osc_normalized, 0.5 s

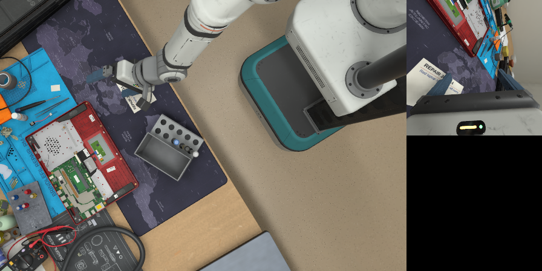R 267 690 62, 34 76 -56, 43 40 81, 109. Camera -31 573 933, 6 -4 -100, -52 -85 0

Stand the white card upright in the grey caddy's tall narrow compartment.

[-0.003, -0.231, -0.001, 0.000, 0.000, 0.000, -1.00]
